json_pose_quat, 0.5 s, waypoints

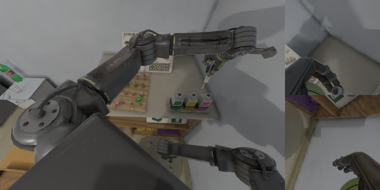R 242 -77 686, -36 -56 -75, 91 -4 -40, 96, tips 15 -12 123, 21 106 124, 4 106 125, -13 107 122, -28 104 102. L 608 23 1071, -1 -1 -100, -94 -34 1, 13, tips 15 -34 124, 24 -63 125, 6 -61 126, -10 -43 56, -22 -42 51. Base. Head 37 53. Camera 83 45 1424, 47 36 -80, 61 -79 0
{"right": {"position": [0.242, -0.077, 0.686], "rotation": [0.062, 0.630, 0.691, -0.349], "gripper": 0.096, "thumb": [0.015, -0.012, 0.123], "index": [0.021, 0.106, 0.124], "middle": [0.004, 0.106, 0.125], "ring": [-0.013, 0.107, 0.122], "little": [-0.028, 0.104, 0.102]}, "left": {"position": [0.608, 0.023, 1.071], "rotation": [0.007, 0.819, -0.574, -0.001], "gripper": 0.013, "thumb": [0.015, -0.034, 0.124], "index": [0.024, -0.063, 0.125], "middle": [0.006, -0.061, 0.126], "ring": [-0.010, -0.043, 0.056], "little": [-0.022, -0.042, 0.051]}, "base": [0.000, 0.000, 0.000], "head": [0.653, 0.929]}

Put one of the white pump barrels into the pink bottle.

{"right": {"position": [0.241, -0.078, 0.686]}, "left": {"position": [0.612, -0.042, 1.051], "rotation": [0.007, 0.821, -0.572, -0.001], "gripper": 0.000, "thumb": [0.016, -0.048, 0.119], "index": [0.023, -0.056, 0.123], "middle": [0.005, -0.053, 0.123], "ring": [-0.010, -0.043, 0.055], "little": [-0.021, -0.042, 0.051]}}
